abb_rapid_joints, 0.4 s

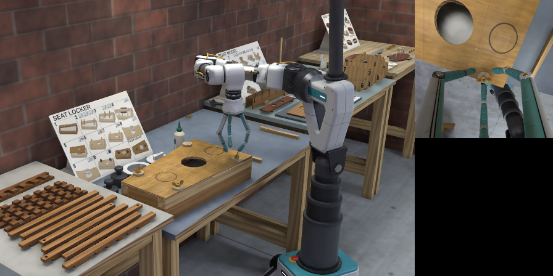R joints 97 48 -80 124 -82 99 62, 377 -120 150, 0 0 -100, -97 -26 0, 46, tips 0 -29 199, 26 15 200, -25 15 199. Torso joints 281. Base. Camera 1268 1604 971, -38 -84 -37, -91 41 1
MoveAbsJ [97.3,47.7,-79.7,124.1,-82.3,99.0,62.1], vmax, fine, tool0;
g_MoveTo 45.7;
Set_thumb [0.0,-29.1,199.5];
Set_index [25.7,14.5,199.9];
Set_middle [-25.0,14.7,199.3];
Set_torso [281.0];
Set_base [0.0,0.0,0.0];

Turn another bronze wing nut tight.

MoveAbsJ [95.6,40.5,-77.4,126.8,-82.3,100.5,8.4], vmax, fine, tool0;
Set_thumb [0.0,-28.6,199.6];
Set_index [25.8,14.5,199.9];
Set_middle [-25.3,15.0,199.5];
Set_base [0.1,0.0,0.0];
